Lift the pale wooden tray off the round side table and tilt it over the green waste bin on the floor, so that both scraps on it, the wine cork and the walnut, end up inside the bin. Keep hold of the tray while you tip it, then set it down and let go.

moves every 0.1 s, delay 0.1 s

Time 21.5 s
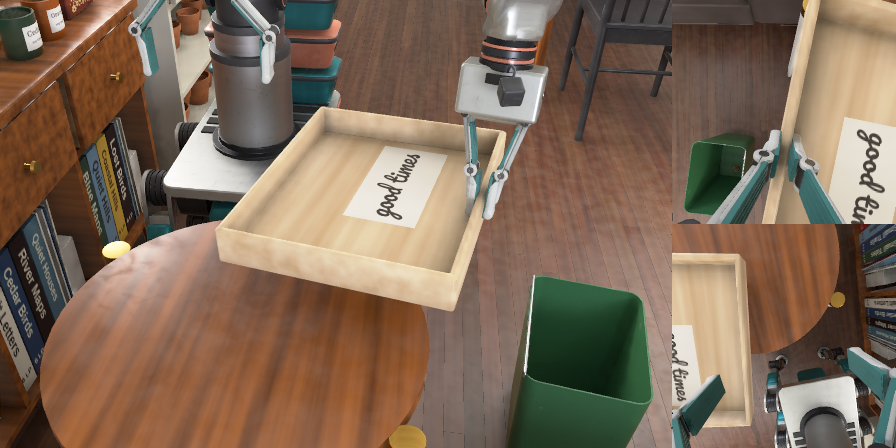C537 R458595453500600500401500514144e376528473 L542628424495597478404501528010e603539494

L438518473501478504500e444481434
L440521474501478504500e441489439
L444522474500479504500e441496446
L450523477499482503500e445504454
L458524481499486503500e454510464
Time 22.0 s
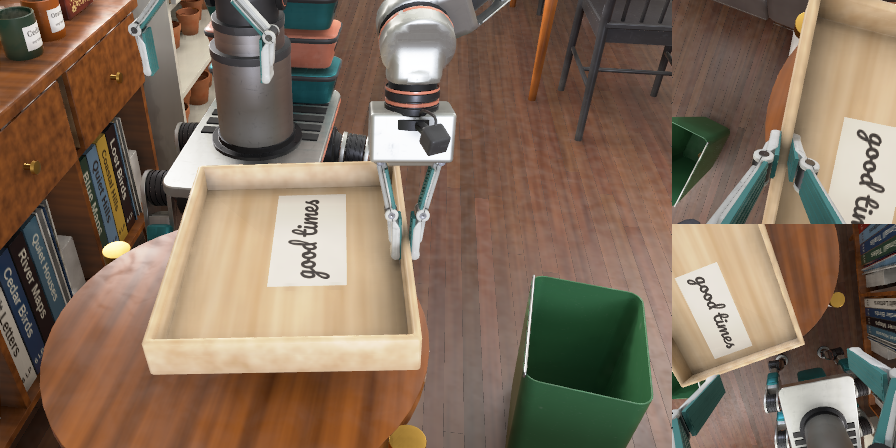C537 R458595453500600500401500514144e376528473 L518637413502598478400501496010e578532469

L469526486499491503500e466515474
L480528490499495504500e477517482
L490527494e488518489
L496526497e495520493
L499522499e498518495
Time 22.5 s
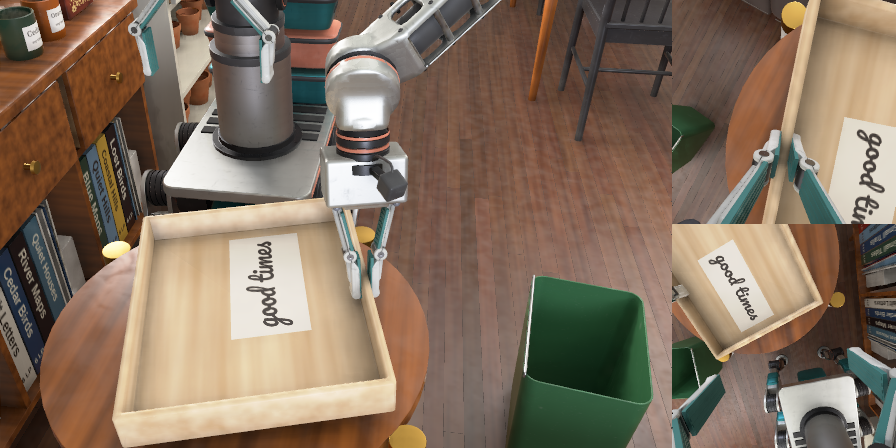C537 R458595453500600500401500514144e376528473 L509649409503598478401500487010e566537460

L500518500e500516497
L500513500e500512498
L501509500e501510499
Le500507499
L501502500500500500500e498505498
